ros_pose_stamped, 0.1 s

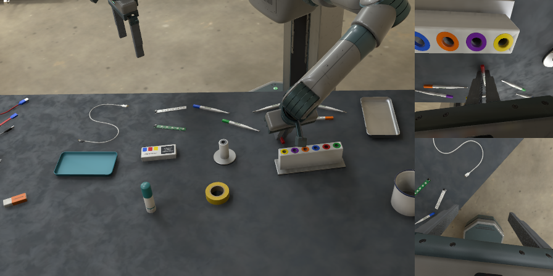R 684 91 163, 0 0 -100, 0 -100 0, 128. L 455 581 19, -13 -49 -86, 97 -25 0, 8. Camera 1103 1466 1046, -31 -66 -68, -86 49 -9
right_pose: {position: {x: 0.6844, y: 0.0909, z: 0.1634}, orientation: {x: 1.000, y: 0.000, z: -0.001, w: 0.001}}
right_gripper: {position: 0.1280}
left_pose: {position: {x: 0.4551, y: 0.5805, z: 0.0186}, orientation: {x: 0.764, y: 0.590, z: -0.207, w: 0.158}}
left_gripper: {position: 0.0078}

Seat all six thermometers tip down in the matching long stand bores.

right_pose: {position: {x: 0.6844, y: 0.0909, z: 0.1634}, orientation: {x: 1.000, y: 0.000, z: 0.000, w: 0.000}}
left_pose: {position: {x: 0.4547, y: 0.5813, z: 0.0413}, orientation: {x: 0.772, y: 0.586, z: -0.192, w: 0.154}}
left_gripper: {position: 0.0004}
